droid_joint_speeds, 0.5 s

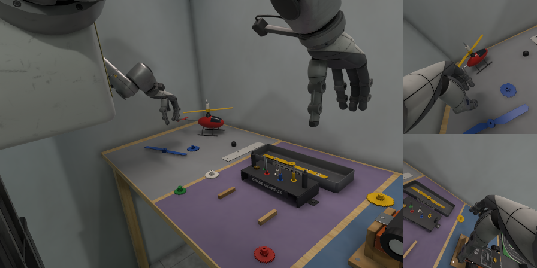R joints 57 72 -54 135 -129 82 -104, 482 -214 273, 0 0 -100, 100 0 0, 104, tips 9 -10 133, 25 112 135, 7 113 135, -11 113 131. L joints 38 93 -89 125 7 -50 114, 475 476 129, 0 1 -100, -91 -41 -1, 33, tips 15 -26 134, 26 -75 135, 7 -75 135, -11 -44 71. Torso joints 813. Base. Camera 37 -474 424, 49 80 -34, 83 -55 -12

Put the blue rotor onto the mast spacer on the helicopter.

[0.00, 0.00, 0.00, 0.00, 0.00, 0.00, 0.00, 0.00, 0.000, 0.000, 0.000, 0.000, 0.000, 0.000, 0.000, 0.000, 0.000, 0.000, 0.000, 0.000, -0.38, -0.11, 0.01, -0.13, -0.55, 0.08, 0.27, 0.69, 0.000, 0.000, 0.000, 0.000, 0.000, 0.000, 0.000, 0.000, 0.000, 0.000, 0.000, 0.000, 0.001, 0.000, 0.000, 0.000]
